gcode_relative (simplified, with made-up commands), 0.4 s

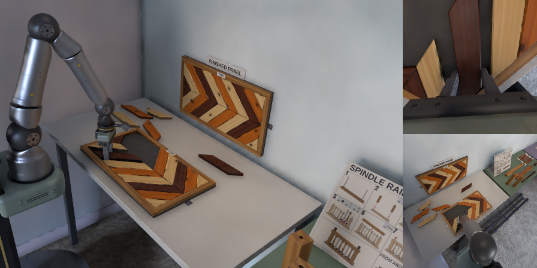R 342 -44 17, 0 0 -100, -71 -70 0, 43. Base. Camera -310 -1264 888, 61 62 -49, 74 -67 6

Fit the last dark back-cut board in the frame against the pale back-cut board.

G91 G1 X-0.2 Y0.1 Z-0.3 A0.0 B0.0 C0.0 S58.3
